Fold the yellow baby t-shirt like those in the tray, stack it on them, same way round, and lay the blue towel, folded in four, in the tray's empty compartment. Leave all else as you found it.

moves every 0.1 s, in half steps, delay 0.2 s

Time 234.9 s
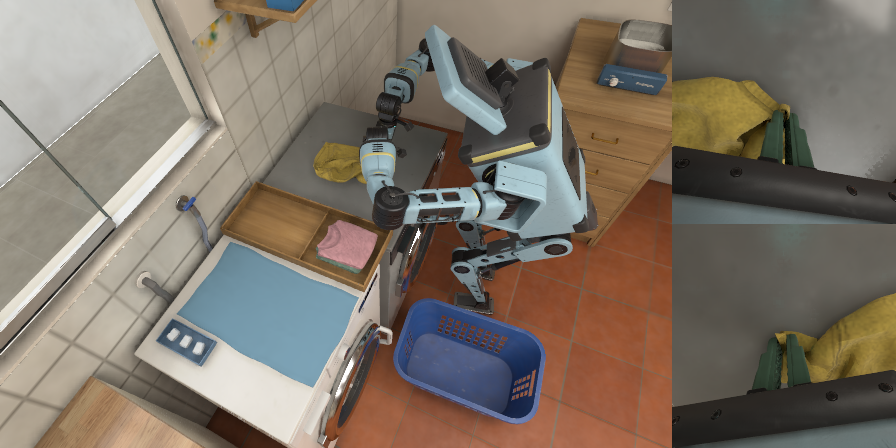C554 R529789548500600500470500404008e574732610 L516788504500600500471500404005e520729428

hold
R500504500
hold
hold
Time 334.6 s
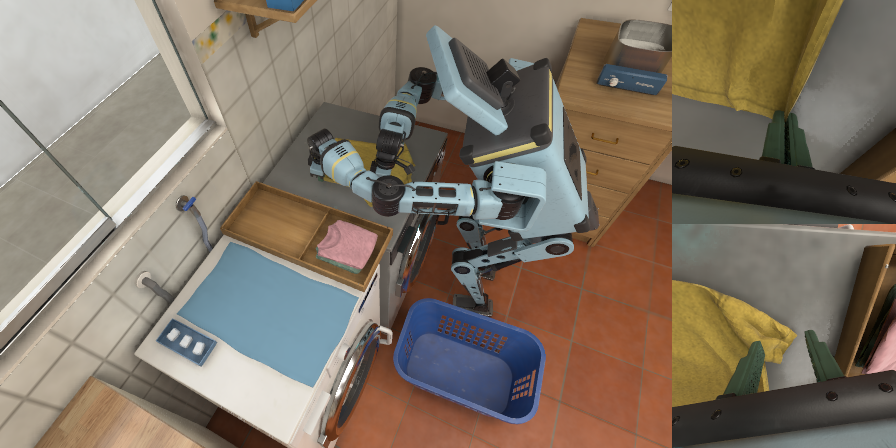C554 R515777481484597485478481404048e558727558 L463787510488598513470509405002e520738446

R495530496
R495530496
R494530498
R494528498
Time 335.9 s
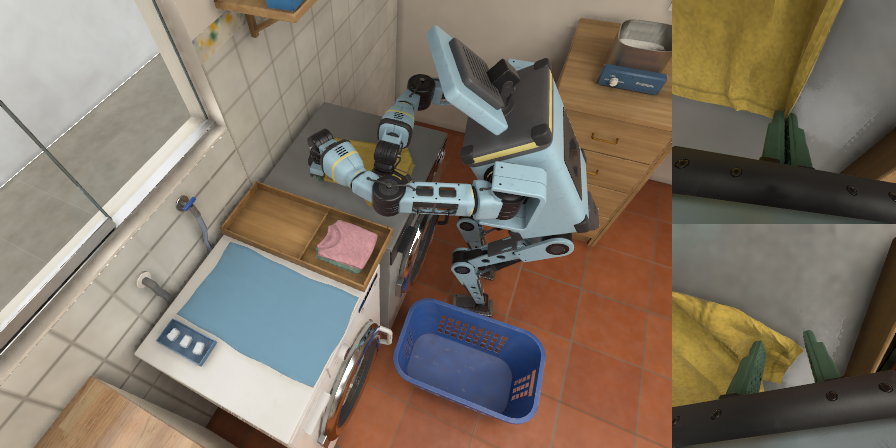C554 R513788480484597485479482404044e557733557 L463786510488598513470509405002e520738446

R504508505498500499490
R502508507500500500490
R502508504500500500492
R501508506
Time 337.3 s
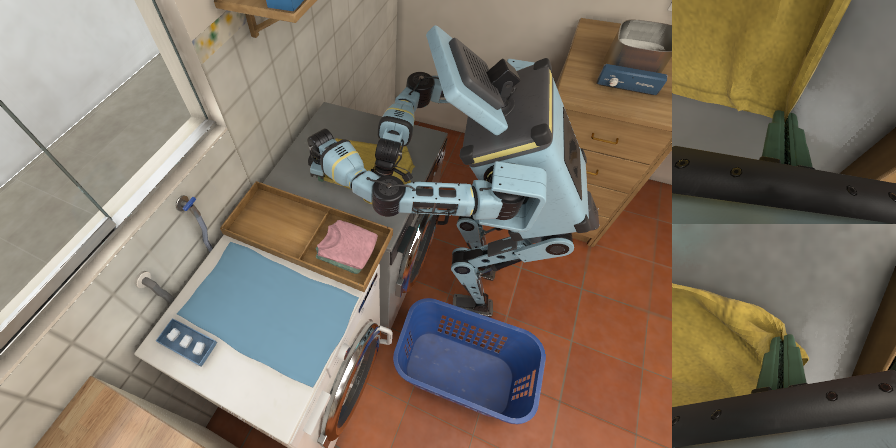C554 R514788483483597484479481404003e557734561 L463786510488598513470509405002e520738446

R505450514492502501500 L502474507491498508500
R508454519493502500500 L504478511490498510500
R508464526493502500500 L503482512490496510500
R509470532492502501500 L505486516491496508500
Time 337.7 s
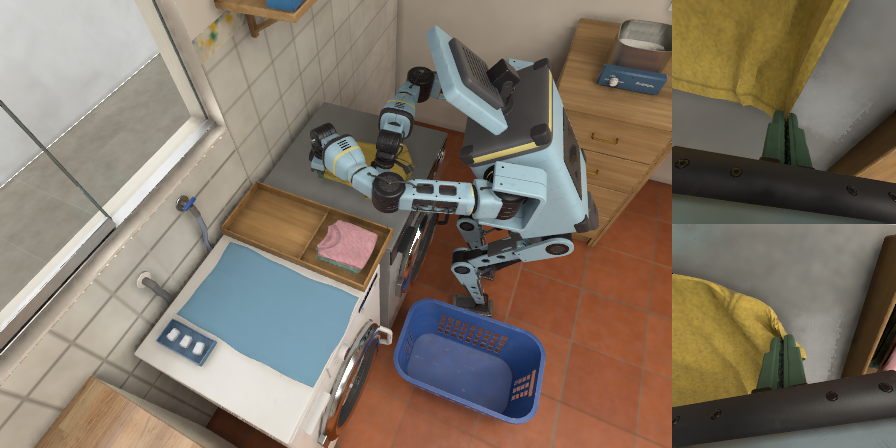C554 R515781485482596480478476405003e558731565 L463782511483598508471502404002e521736447

R510476536492502501500 L505490519491498508500
R512480540492502501500 L507492520491498508500
R514486544493502500500 L507496520491498508500
R516492545493502500500 L507500523490498510500
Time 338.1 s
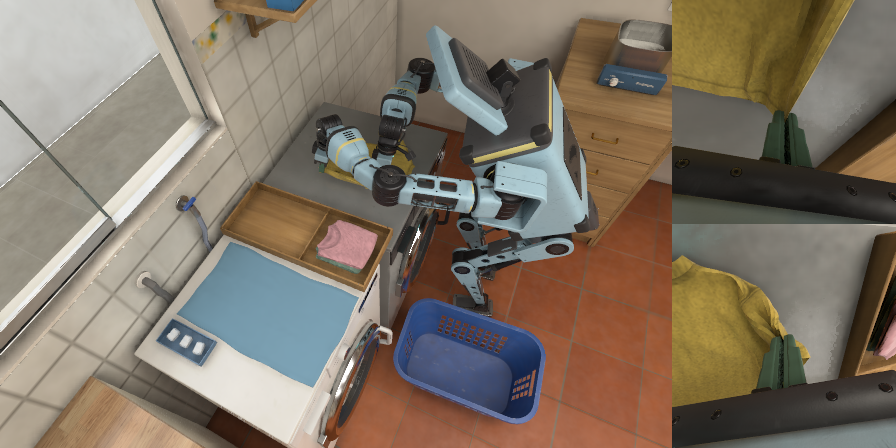C554 R518774494480595474477470408003e560729578 L465779515475597499474493404002e522732453

R515500547492502501500 L507502523490496510500
R515508547492502501500 L507504523493496510500
R515514547491502498500 L507508523493498510500
R514518544493502500500 L506510522491498508500e509496534
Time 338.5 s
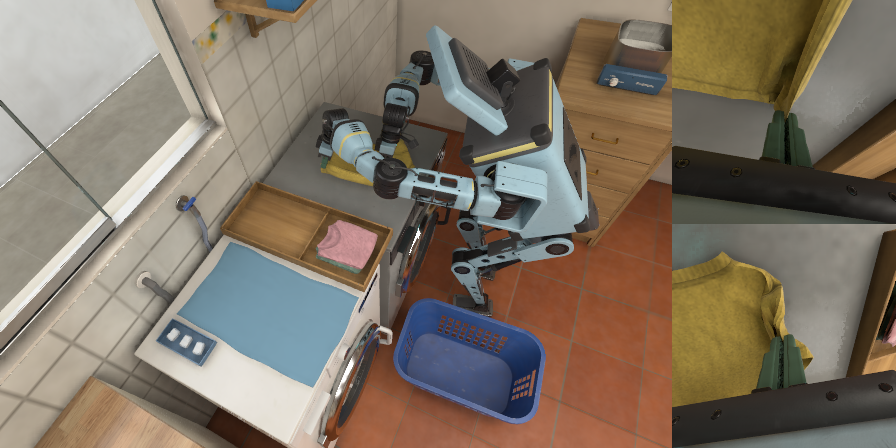C554 R521773503479593470476465410003e563730587 L466779520469595493476485404002e523732457

R513522543492500501500 L506512522491498508500
R511524538492500501500 L507512520491496508500
R512528534493502500500 L507516518490496510500
R508528529493502500500 L503516515491498511500
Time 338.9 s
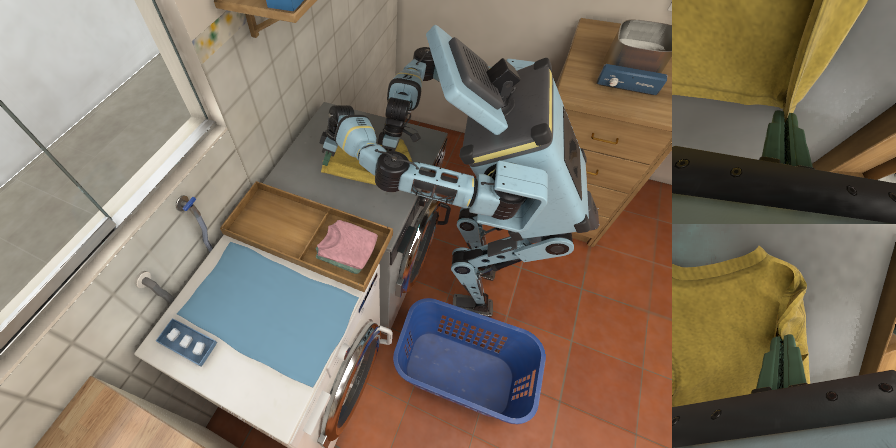C554 R524777512479591464475459412003e568735599 L468781525463592487479478405002e525732464

R507530523492502501500 L504516511491498508500
R507526518492502501500 L504516508491498508500
R504516511494502501500 L502510507
R500506503
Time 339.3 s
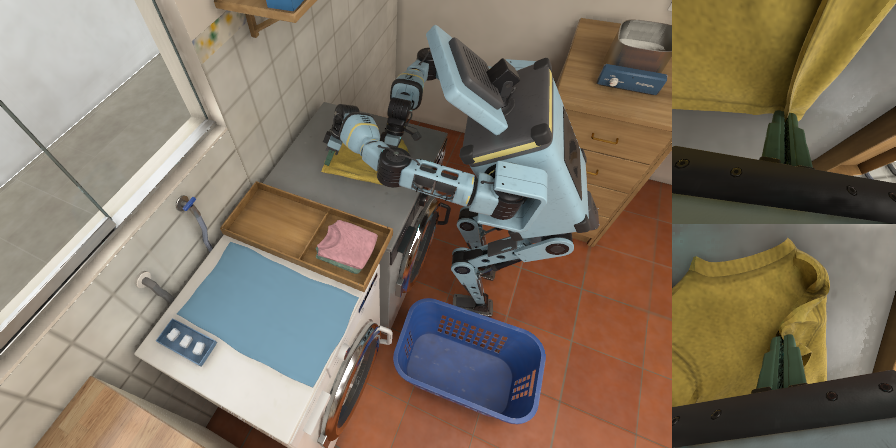C554 R526784518478588459474454415003e573741608 L469785528458588479483470406002e527733470

hold
hold
hold
R506500505
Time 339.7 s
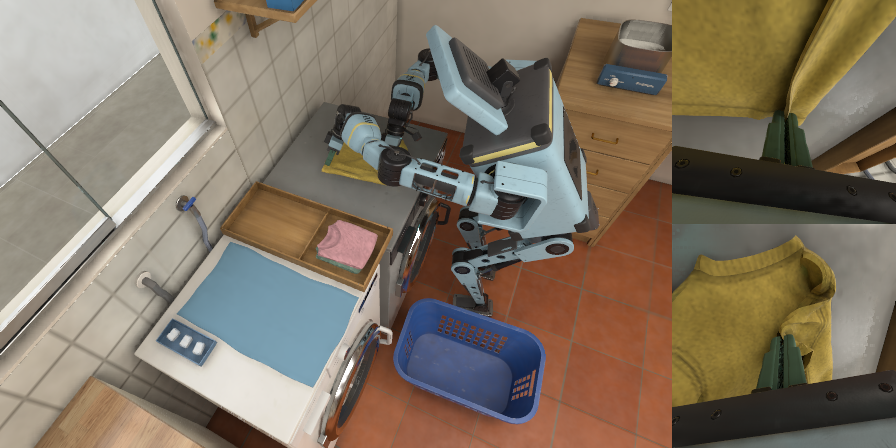C554 R526785519477588458474453416003e574743610 L469786528456587478484469406002e527734471

R512502507 L500502500
R514502508
R514502508 L500502503
R512502507
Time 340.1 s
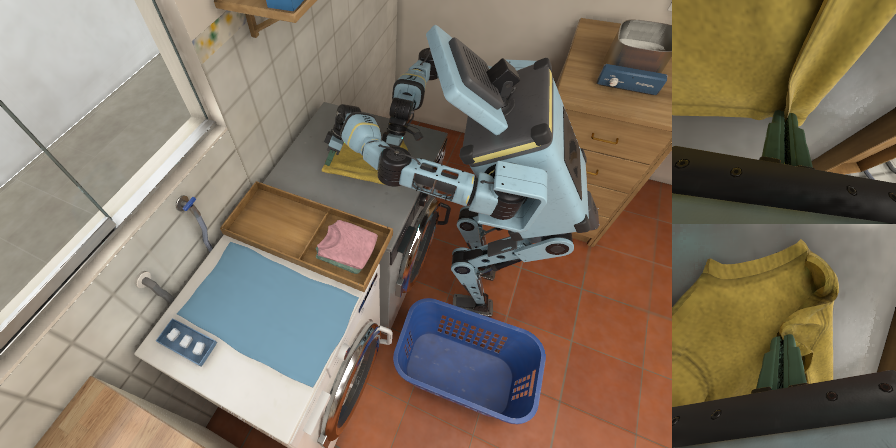C554 R527785520477588458474453416003e575743611 L469786528456587478484469406002e527734471

R512502507 L502502501
L500502500
hold
hold
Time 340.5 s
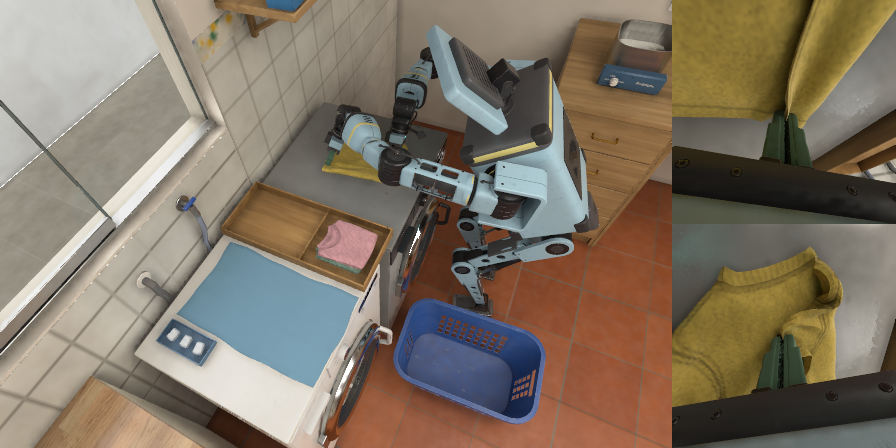C554 R530786521477588458474453416003e577743613 L469786528456587478484469406002e527734472

hold
R502500501500500500510
R502500504500500500514
R502500504
R502500504500500500508
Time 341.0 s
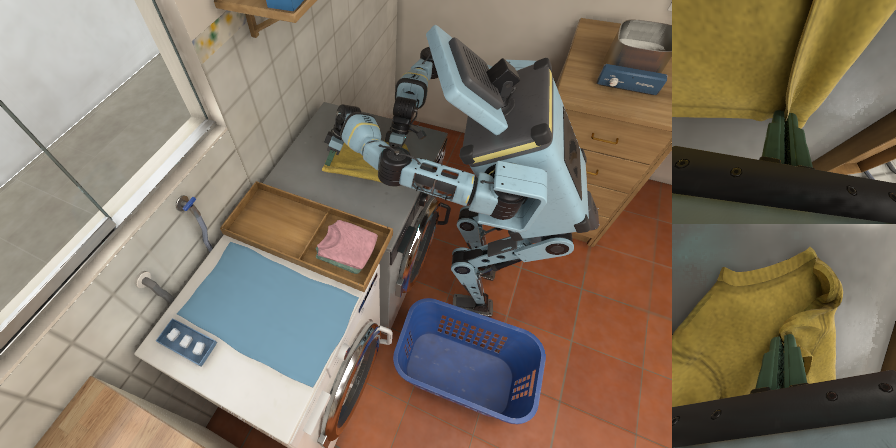C554 R530786522477588458474453416016e577743613 L469786528456587478484469406002e527735472

hold
R501500506
R502500514
R503500522
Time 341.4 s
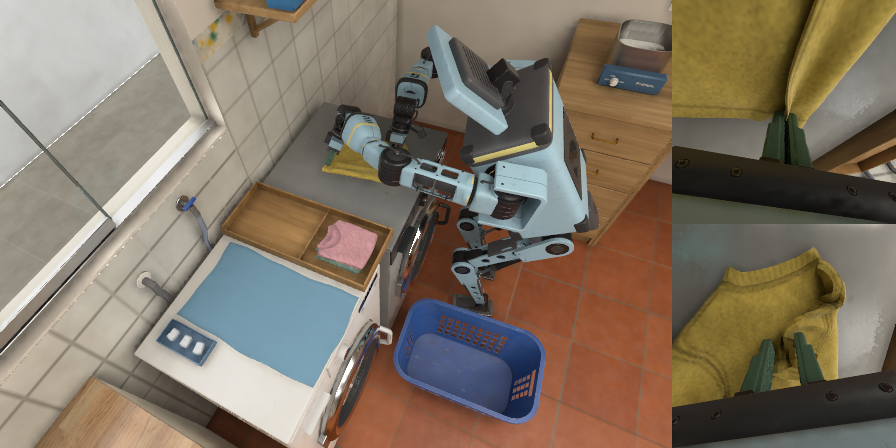C554 R531786522477588458474453416025e578743614 L469786528456587478484469406002e527735472

R503502525e517494518
R503502525
R502500527
R502498524501500498497
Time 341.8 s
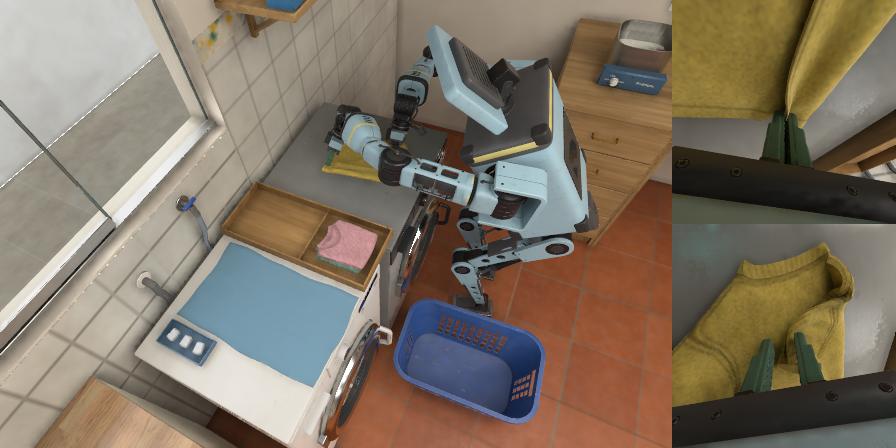C554 R531786527477588458474453416025e582743618 L469786528456587478484469406002e527734472

R496486509509496502500
R492474494518492503500
R490468487523490503500
R490466487523490503500
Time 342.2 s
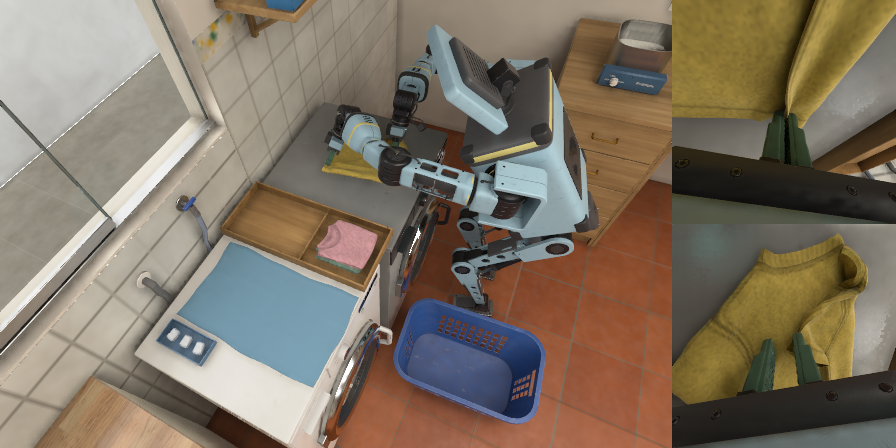C554 R531785531477589460475455414022e583741619 L469786529456587478484468406002e527734472

R490466487523490503500
R487468485523490503497
R483482467522490504500
R477498447522490504496
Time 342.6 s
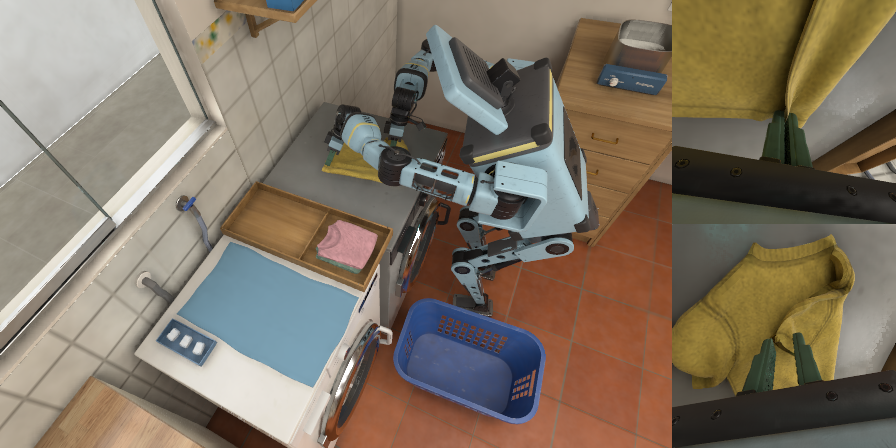C554 R529777528478594474482470406022e576733611 L469786528456587478484469406002e527734472

R473508439523490503500
R472506438522492504500
R473506439522492504500e469474409
R477508445522490504500
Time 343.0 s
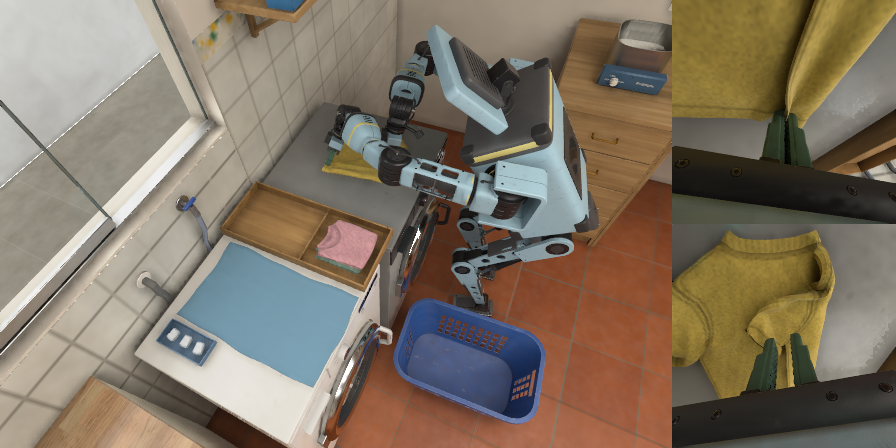C554 R524776518478597489490486401017e566727595 L469786528456587478484469406002e527734472

R490518464
R504532485
R510540497
R512538497
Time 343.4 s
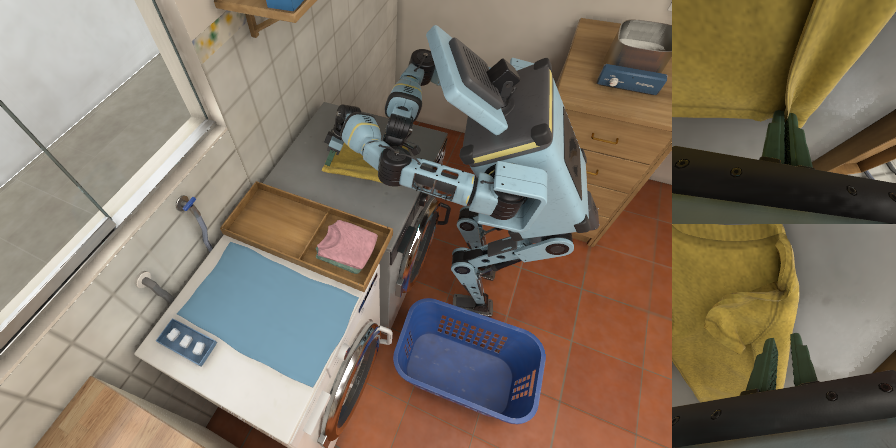C554 R520778506476597501496500400017e561724578 L469786528456587478484469406002e527734472

R522524497
R531510499
R536502500500500500497
R537502501
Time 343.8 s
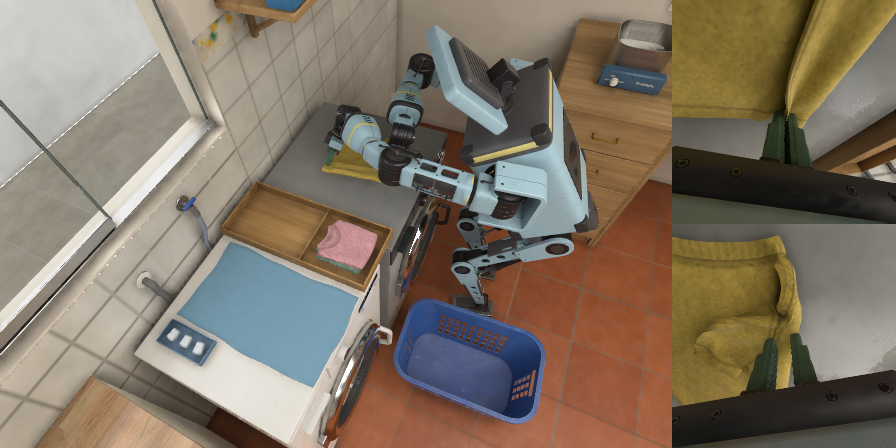C554 R524786506476597501496500400017e560727579 L469786528456587478484469406002e527734472

R534502501
R534502501
R536502500
R537502498
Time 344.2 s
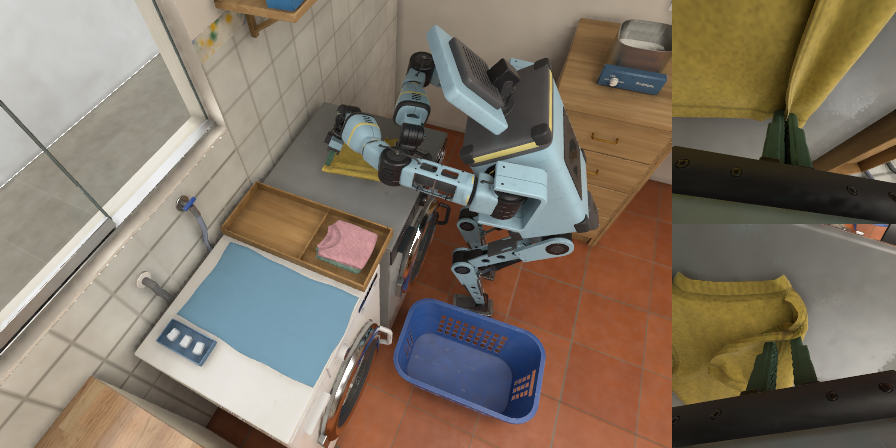C554 R531786506475597501496500400017e561727580 L469786528456587478484469406002e527734472

R534502498
R533500500501500498507 L500500500500498500510
R524486508 L500500503500498500506
R515472517500500500505 L502500504500500500509
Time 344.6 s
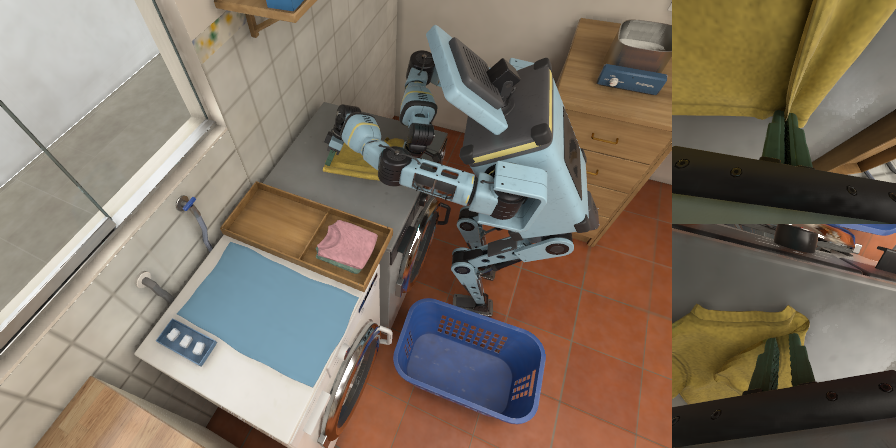C554 R539787505475597501496500400015e561726581 L469786528456587478484469406002e527735472

R510466520
R509466517500500500505 L500500503500500500508
R509468517 L500500503
R509468522501500498503 L501500506
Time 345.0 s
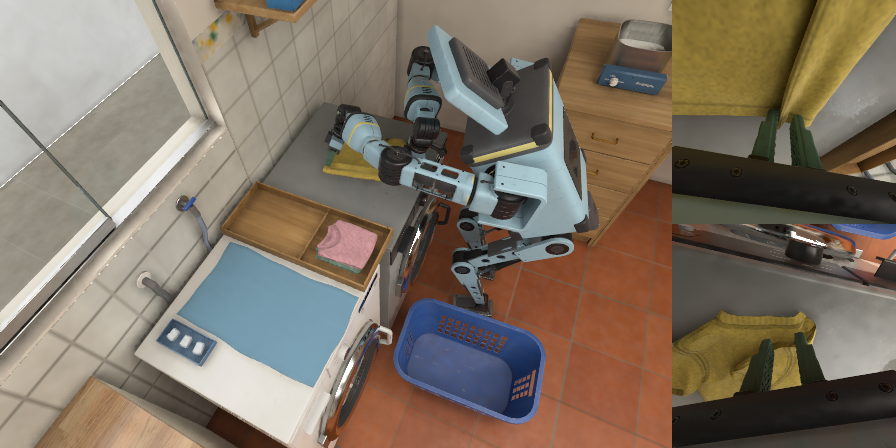C554 R543781509475597501496500400030e563722585 L469786529456587478484469406022e528735473

R505470536499506494500 L503500510
R499472547499514492504 L505500516
R497472553499518489500 L507500520
R497472553499518489503e524486541 L505500519
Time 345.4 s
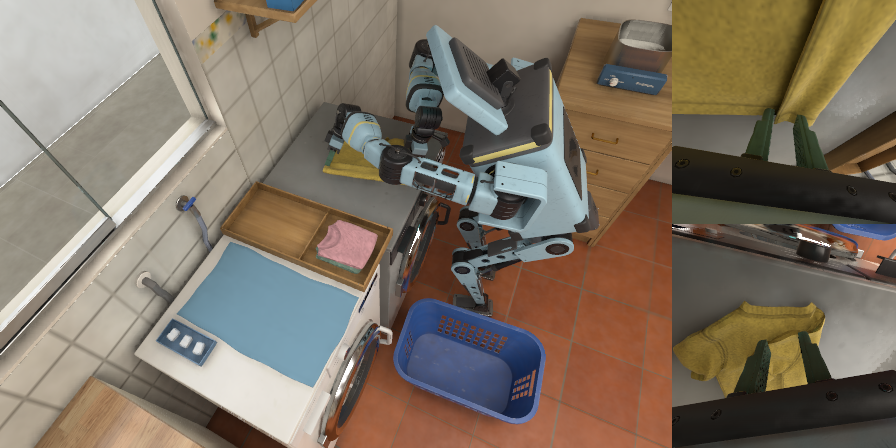C554 R544774515478597501493500400037e567720592 L469786531456587478484469406023e529735475

R499474554500518490500 L507502518
R499474554500518490504 L507502518
R497472553497516490500 L505500519
R498474549497516490500 L505500519
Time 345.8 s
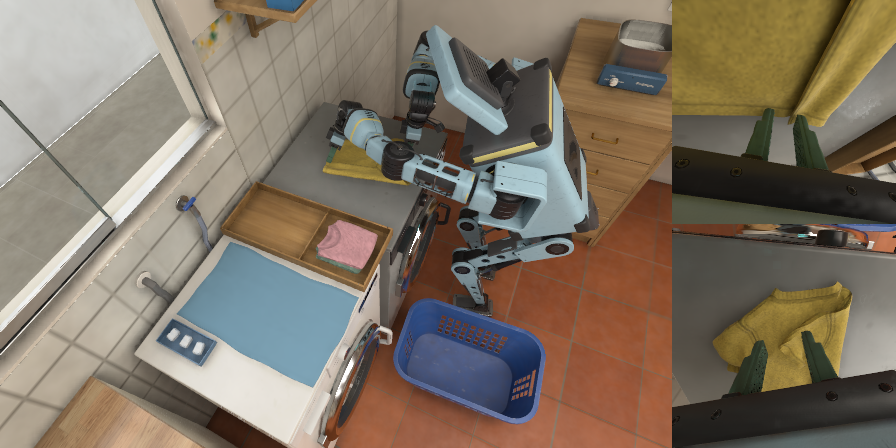C554 R544769525485599503481500402040e571718599 L471786534456587478484469406023e531736479

R500486530
R500496510
R500500500501500498500
hold
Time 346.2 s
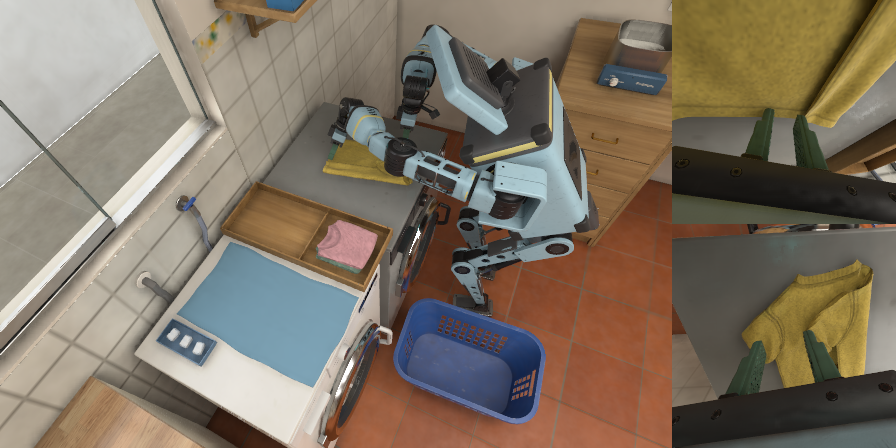C554 R544764535491600502471499404044e575717606 L472786538457587478484469406023e533736483

hold
R494498531 L503480492505504494504
R491494561 L506460482509506484508
R491492574 L508452476513506480500e477466447
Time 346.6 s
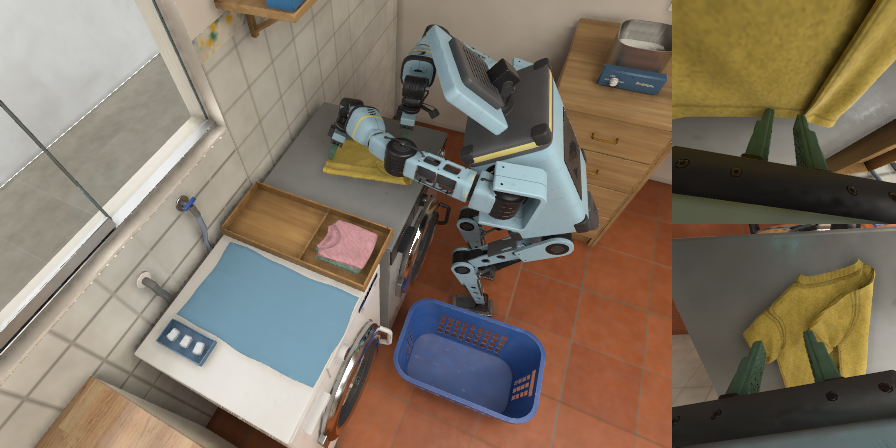C554 R544763536492600502471500404044e576718607 L472786538457588479484469406023e532735481

R491492574 L511452479515506481503
R489492574e543504546 L510452477513506483500
R489492570 L511456476512506481500
R490496553 L530464465509504484500
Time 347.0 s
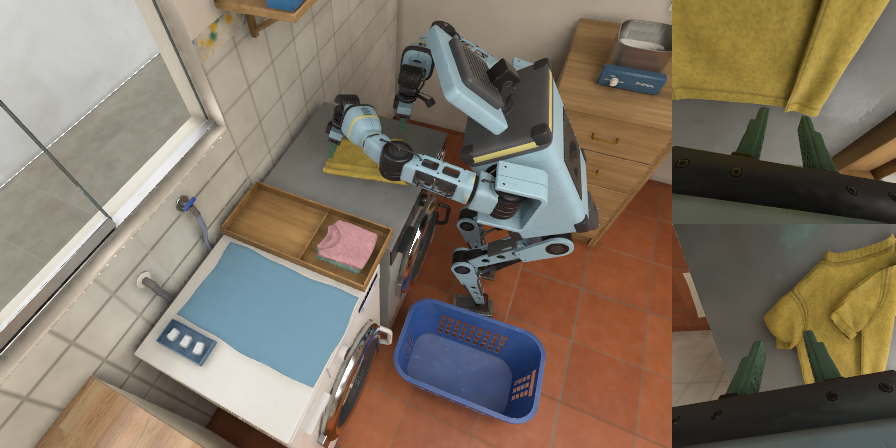C554 R542762550492600502471500404044e583719616 L474777534467594488476480405034e528730472

R489500531 L550472455507502488504
R486500522 L558478447506500489500e482486415
R487500520 L561478446503500490500
R489500521 L562478449503500490500
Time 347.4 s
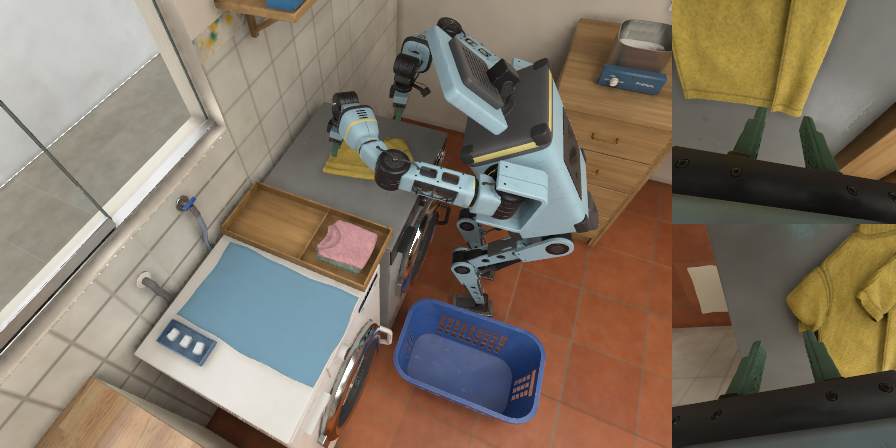C554 R540761562492600502471500404044e589721622 L480769526477597496471490405038e524727459

R487500523 L562478449503500490504
R487500523 L560478448503500490500
R487500523 L560478448504500488500
R487500523 L562478449504500488500e505492434
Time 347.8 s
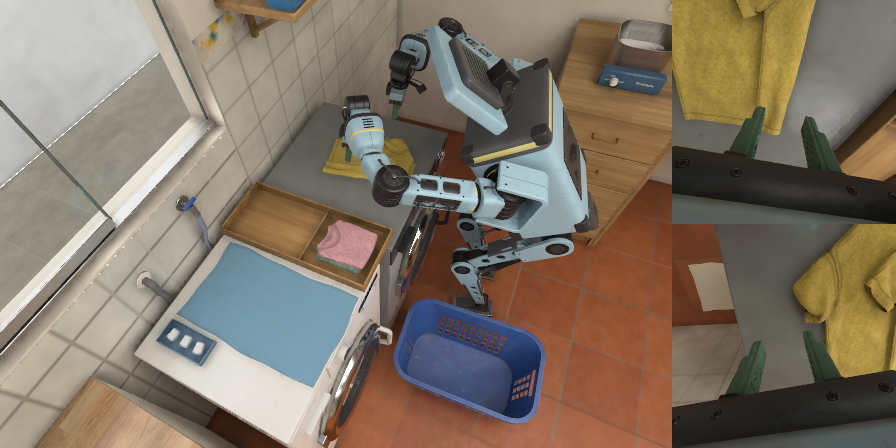C554 R537761567492600502471500404044e591722623 L495763513484599499470495405042e521725439

R489500521 L558480451503500490500
R493500512 L536488470
hold
L502502501
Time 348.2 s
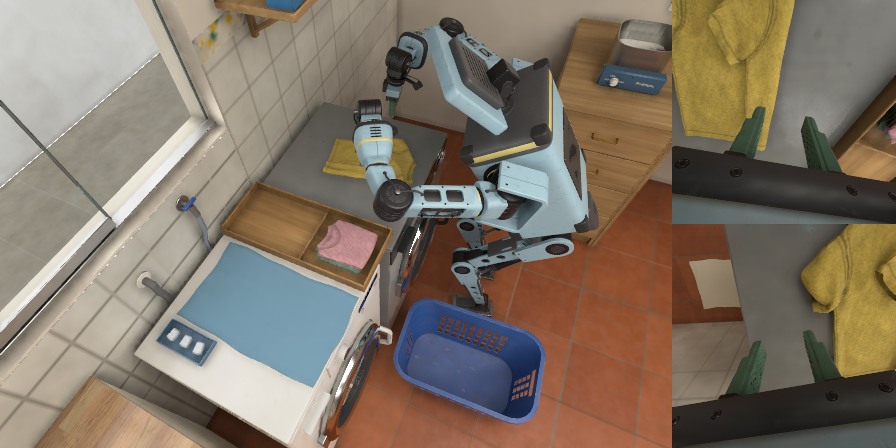C554 R534761572492600503471500404044e592722624 L507758502491600503470500405042e522724427

hold
R496500499 L505502504501500498500
R468506499500500503500 L520508523504500498500
R437514500501500506500 L538514546506502499500
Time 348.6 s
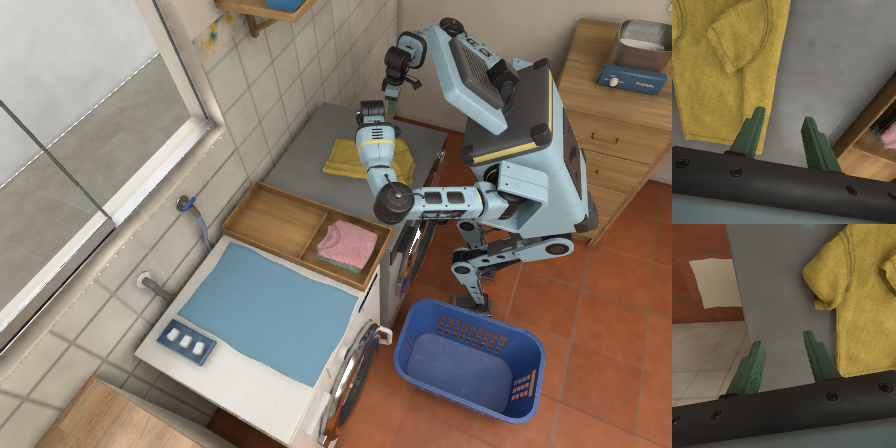C554 R534761572492600503471500404044e592722624 L508759502492600502470500405042e522724427

R422518500500500507500 L546518558506502499500
R420518499500500507500e464502468 L548518559507502498500
R423516499500500507500 L547516556507502498500e497506540
R423516499500500507500 L547516556507502498500e498504542
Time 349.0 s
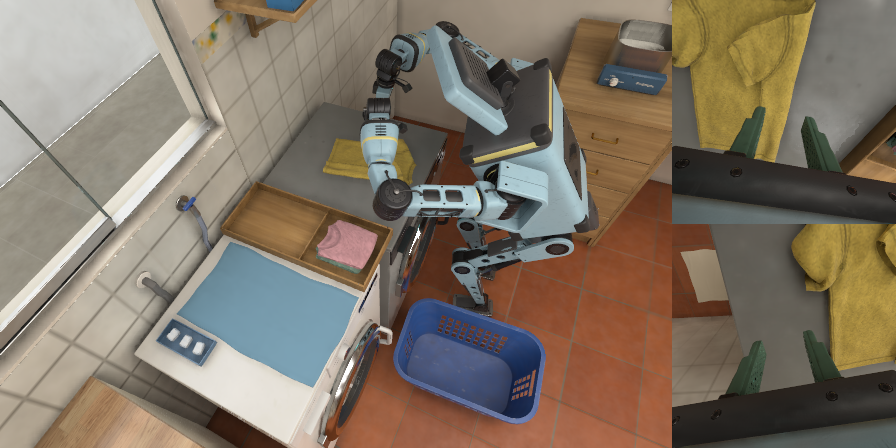C554 R523764572489599503471499404044e586724620 L515761510492600506469503405042e522725433

R421516498500500507500 L546516558508504499500e500502546
R424522497500500507500 L547522556507504498500
R438518493 L542518560507502498500
R454520488499500504500 L537522564506502499500
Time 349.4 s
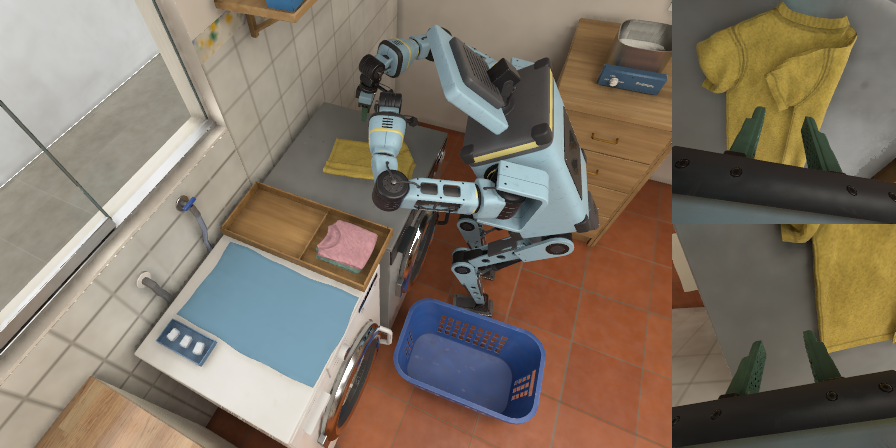C554 R506768572485599502471498404044e578725612 L525765523494599511467508406042e521726442

R462522484499500504500 L534524564504502501500
R462522484498500506500 L534526564506502499500
R461522482 L534526564506504499500e512508554
R461522482498500503500 L533524563507504500500
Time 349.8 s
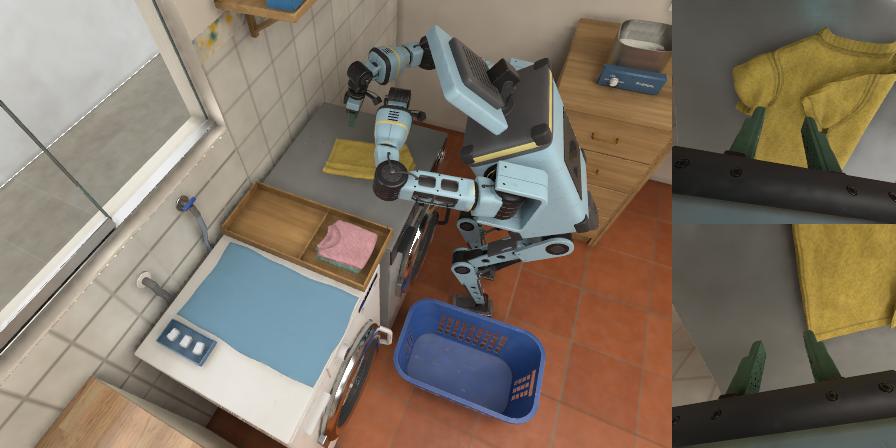C554 R495772570482598501471496405044e572727605 L534770536495599515466512407042e522729454

R463522482498500503500 L534524564
R467522484498498503500 L532524560504502501500
R479514491 L519514537
L506504512503500500500
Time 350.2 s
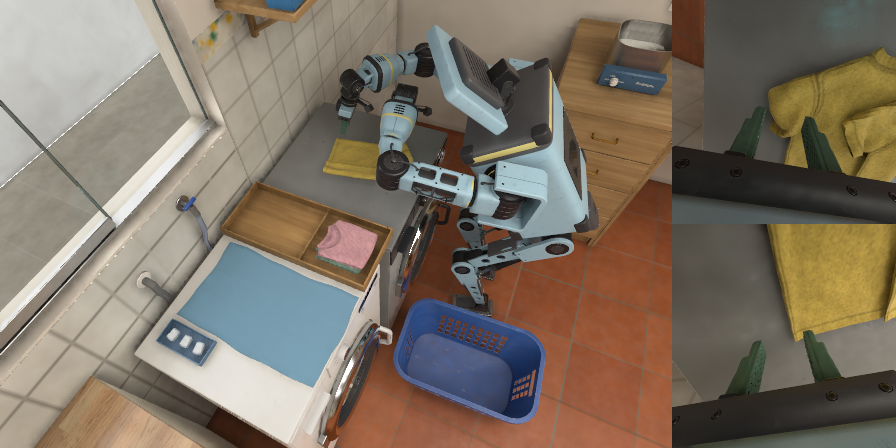C554 R486777566480598500471494405044e567730598 L541775550495598519464516408042e525731466

hold
hold
R494512501 L497512500
R490522500 L496524502
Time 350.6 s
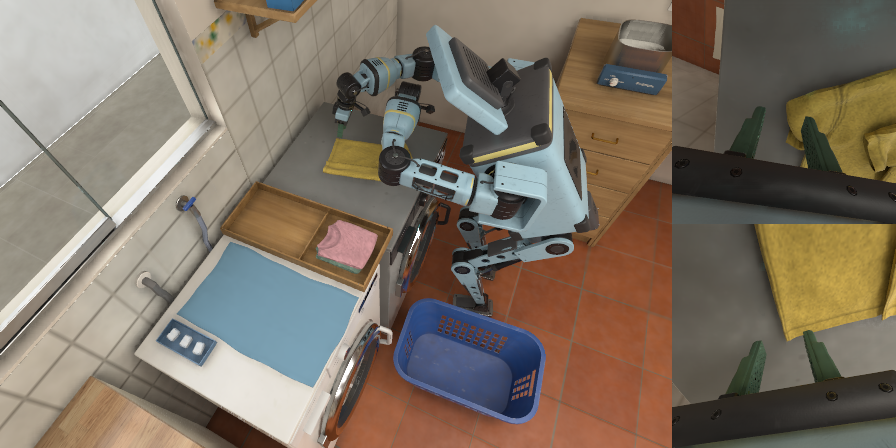C554 R484779565479598499472493404044e566732595 L544777555496598520464517409042e527733471

R491528498 L495530504
R490526500 L495530504
R490526500 L496530502
R491526498 L496528502
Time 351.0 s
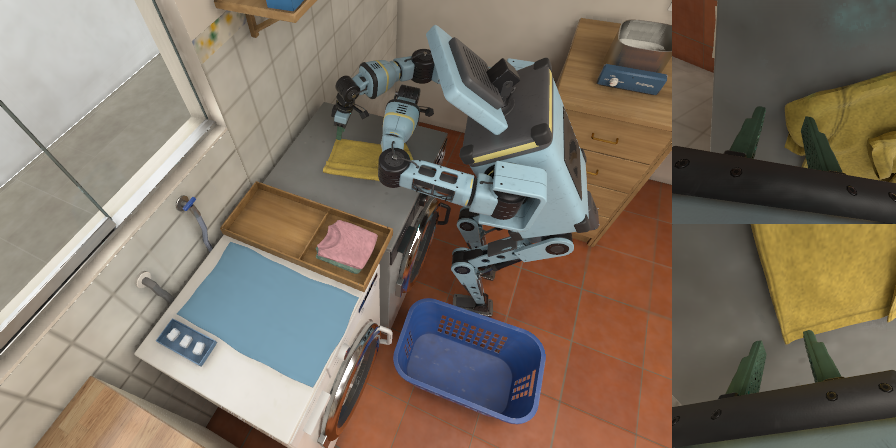C554 R482783565479598499472493404044e565734594 L543781556496598520464517409042e527735471

R496520499 L496520502
R497510500 L499512502
R499506502 L500508500e500496500
R500506500 L500508500
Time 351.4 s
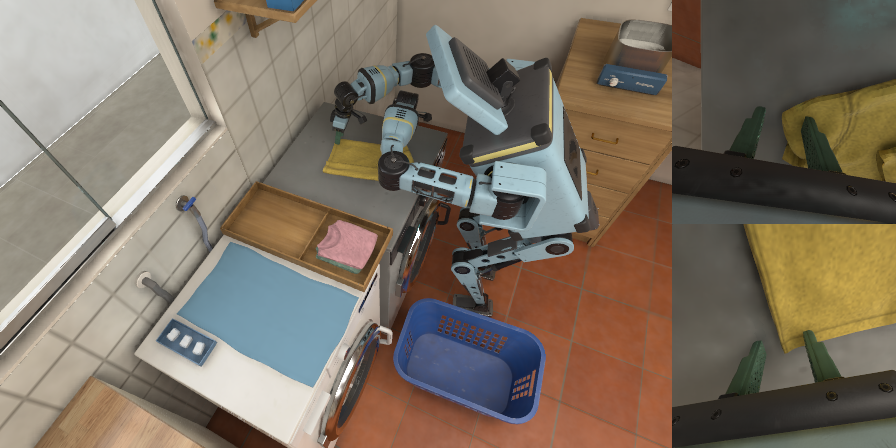C554 R480788565479598499472493404044e564737592 L542787556496598520464517409042e527739471

R500504500
hold
hold
hold
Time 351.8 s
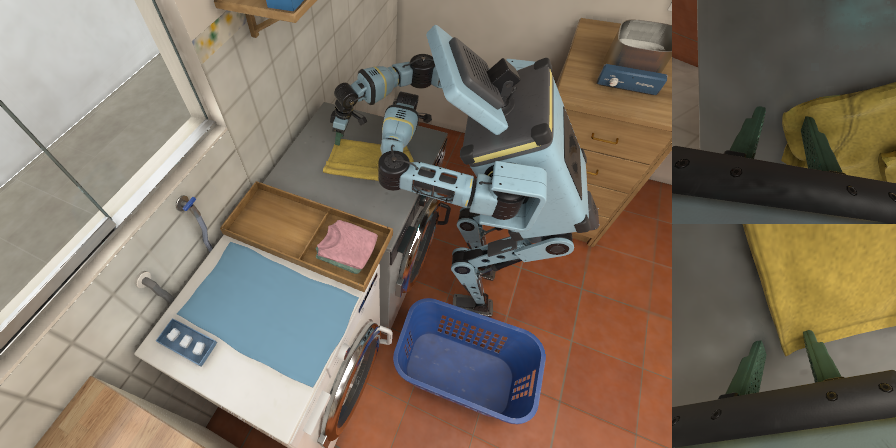C554 R480789565479598499472493404044e564737592 L542788556495598520463517409042e527738471

R500502497500500500491 L500506497500500500493
R498502496500500500482 L501506496500500500484
R498502493 L499506494
R498502493500500500489 L498506496501500498491
R499502494 L498506496
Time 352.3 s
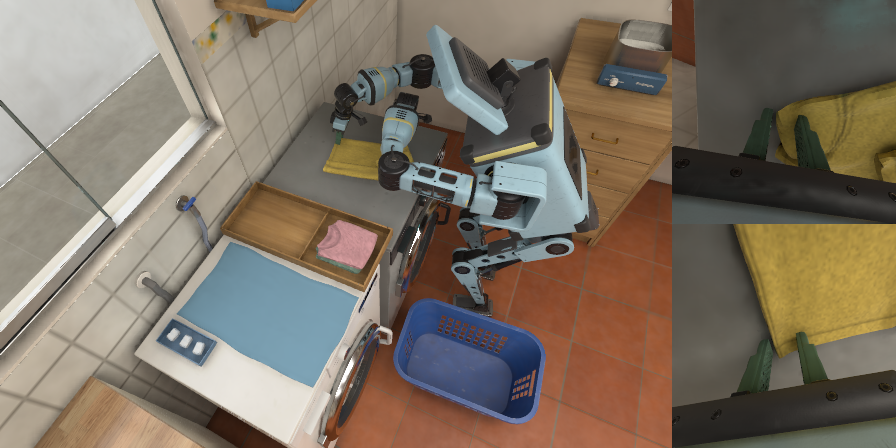C554 R480789564479598499472493404026e564737592 L542788556495598520463517409026e527738470

R499502494500500500491 L500504497500500500491
R498502493 L498506496
R496504495500500500495 L499506494500500500495
R498504493 L499506494
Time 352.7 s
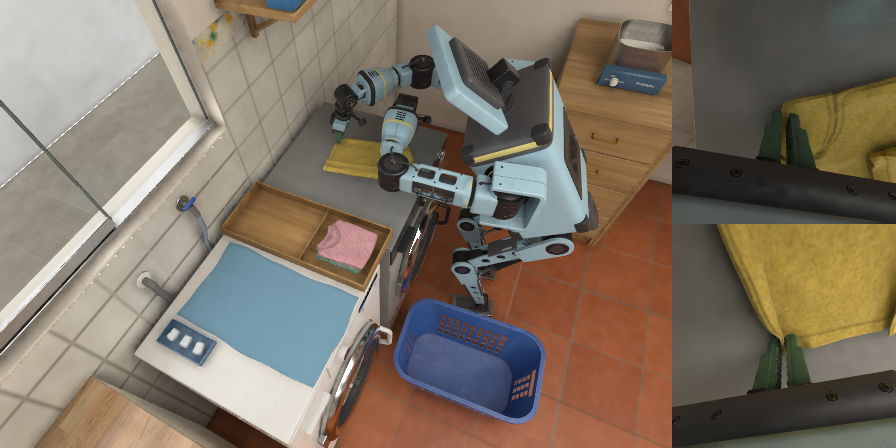C554 R480789563479598499472493404008e564737591 L542789555495598520464517408007e526738469

R499504494
L500504497
R498504499
hold
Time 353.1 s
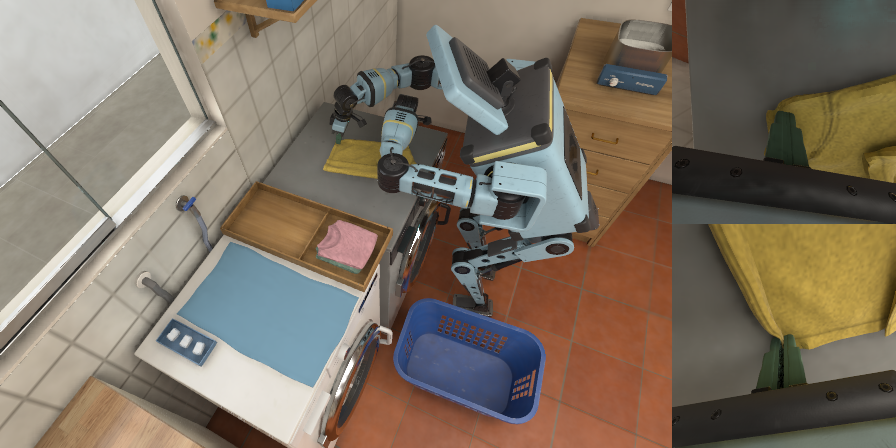C554 R480789562479598499472493404003e563737590 L542789554495598521464518409000e526739468

hold
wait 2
L498494499498500499507
L498482499498500499509
L500472500
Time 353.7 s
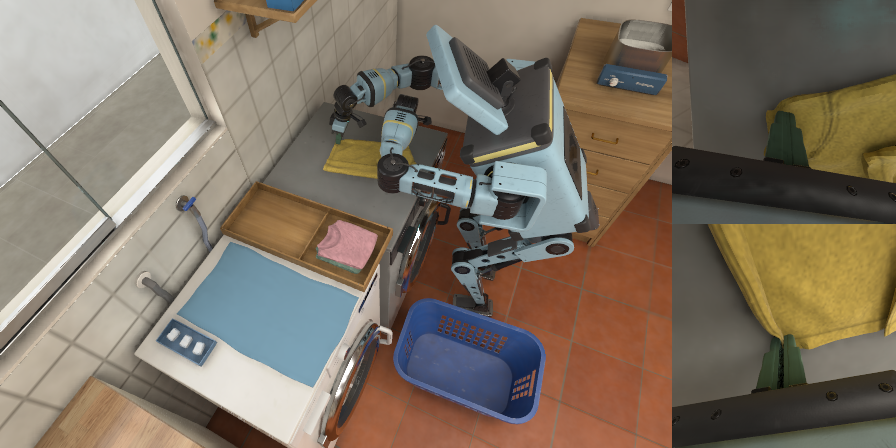C554 R480789562479598499472493404003e563737590 L542789554495598521464518409000e526739468

L500472500500500500513
L498484506495500504500
L499496512488500506513
L501500516487500507500
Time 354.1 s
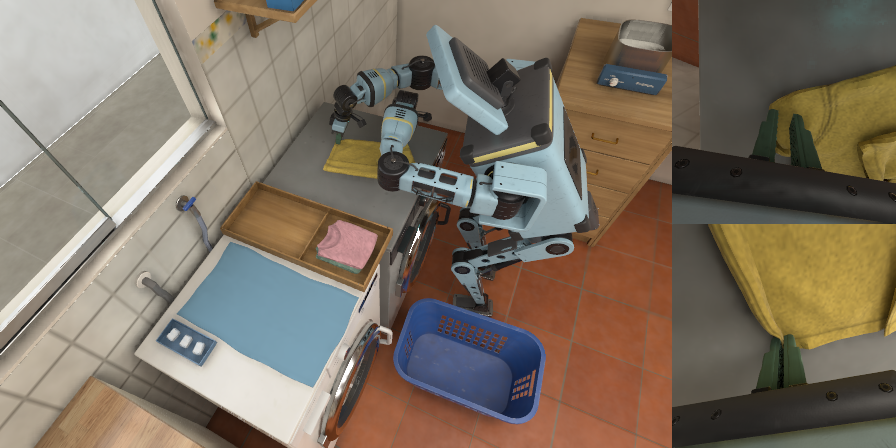C554 R480789562479598499472493404003e563737590 L541783554495598520464517408021e526736470

L501500516486498509512
L499500514486498509500
L500498513487500507500
L500498507492500504500
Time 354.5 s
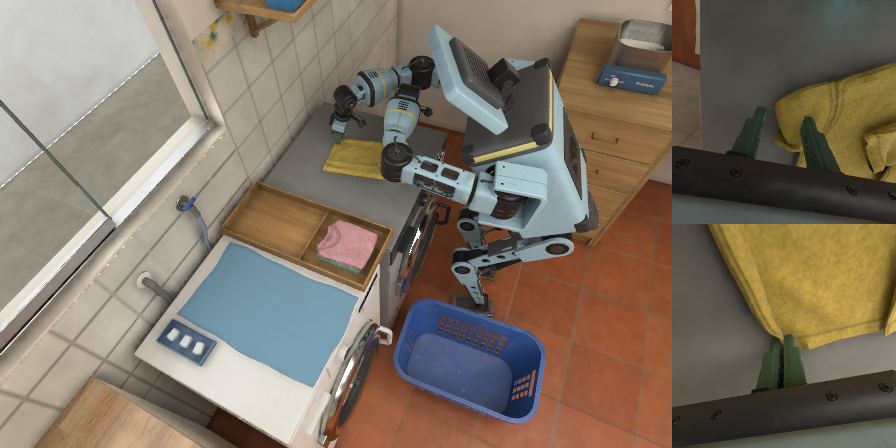C554 R479789562479598499472493404003e563737590 L541783557490599511464506407045e530733476

hold
R500504500
hold
L500502500
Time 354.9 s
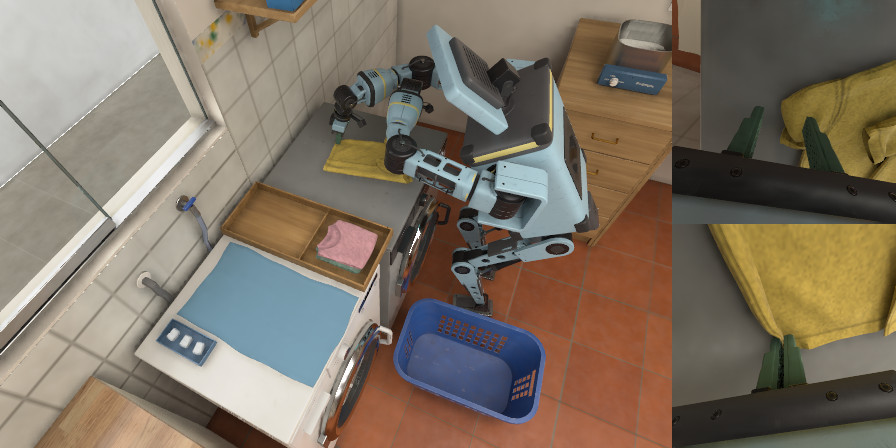C554 R479789562479598499472493404003e563737590 L542783558487599504464499407045e533732481

L500510500
L500520500
L500524500
L500520500
L500516500
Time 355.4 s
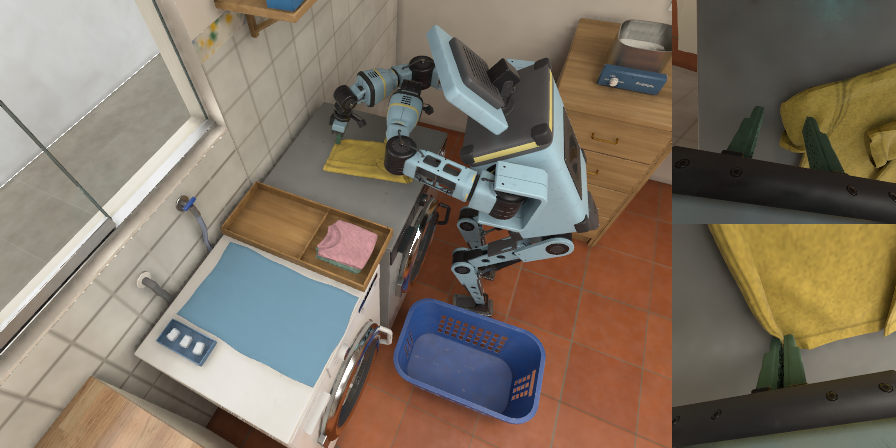C554 R480789562479598499472493404003e563737590 L542785558487599504464499407045e532733481

L500512500
L499508502e502496504
L499508502
L500506500
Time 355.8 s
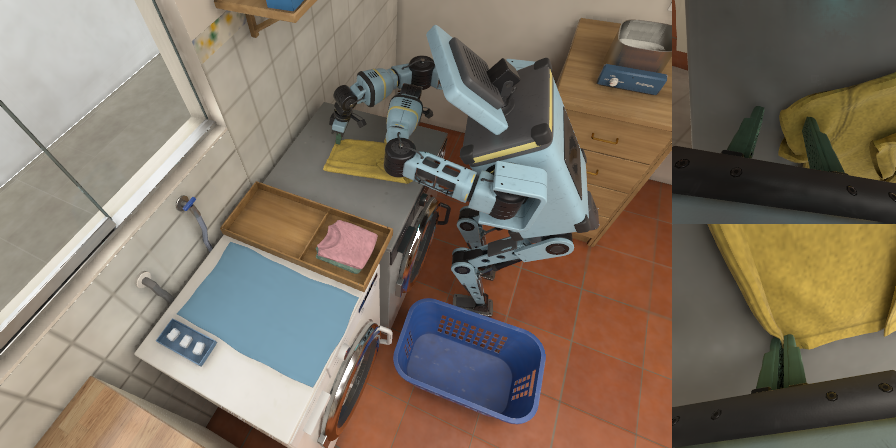C554 R480789562479598499472493404003e563737590 L542789558487599504464499407045e532735481

hold
hold
L500506497500500500491
L499506494500500500482
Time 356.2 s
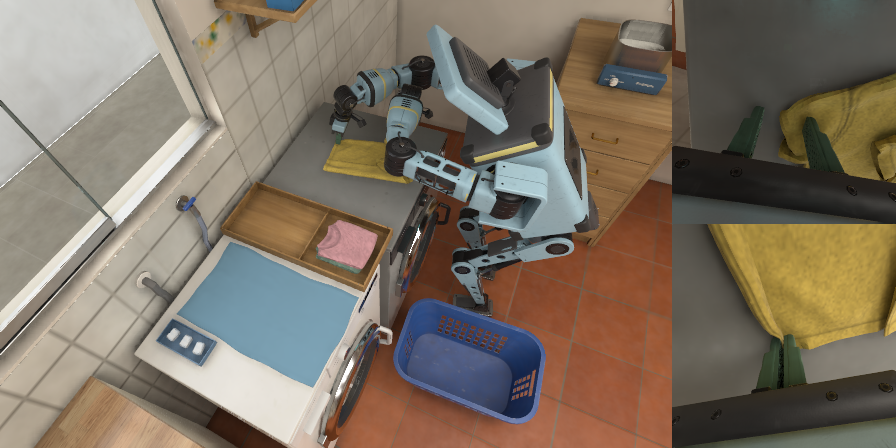C554 R480789562479598499472493404003e563737590 L542789558487599504464499407045e532734481

L498506493
L498506496501500498490
L498506493
L498506493500500500491
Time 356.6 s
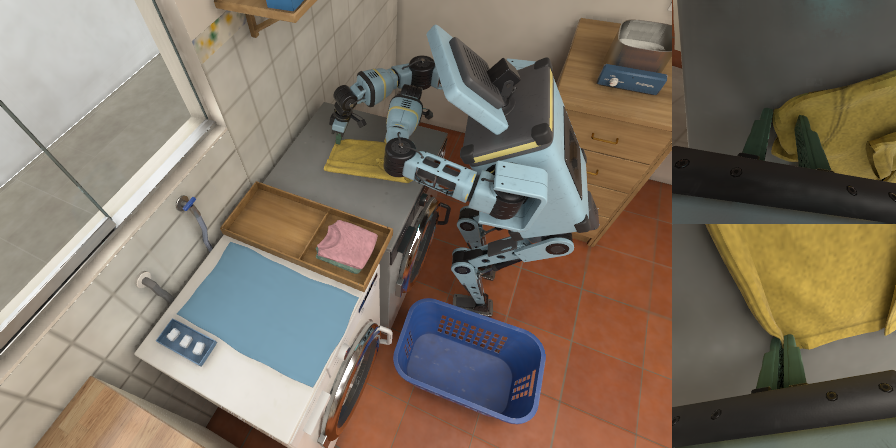C554 R480789562479598499472493404003e563737590 L541789557486599504464499407021e532734481

L498506493
L498506496500500500495
L498506493
L498506493
